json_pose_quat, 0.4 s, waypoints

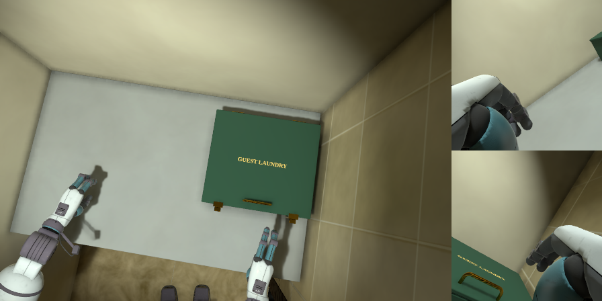R 474 -382 224, 62 -23 -75, 70 -27 66, 112, tips 21 -8 153, 30 124 155, 6 124 155. L 676 238 143, 40 -14 -91, -86 29 -42, 46, tips 21 -25 153, 30 -90 154, 6 -91 155. Base. Camera 629 -265 1330, 15 0 -99, -2 -100 0
{"right": {"position": [0.474, -0.382, 0.224], "rotation": [0.288, 0.769, 0.533, 0.204], "gripper": 0.112, "thumb": [0.021, -0.008, 0.153], "index": [0.030, 0.124, 0.155], "middle": [0.006, 0.124, 0.155]}, "left": {"position": [0.676, 0.238, 0.143], "rotation": [0.126, -0.570, 0.792, -0.177], "gripper": 0.046, "thumb": [0.021, -0.025, 0.153], "index": [0.030, -0.090, 0.154], "middle": [0.006, -0.091, 0.155]}, "base": [0.000, 0.000, 0.000]}

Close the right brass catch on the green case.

{"done": true}
